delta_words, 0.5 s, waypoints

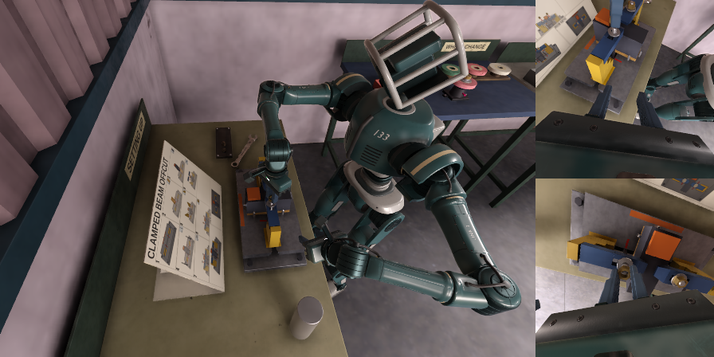R 51 711 547, 0 100 0, -61 0 79, 19. L 164 711 401, -27 69 67, 93 0 37, 44. Base. Camera 896, 4 75 66, 100 -5 0

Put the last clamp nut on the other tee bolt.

R down 11 away 1 tipaway 0 close 19 L right 0 B500500500
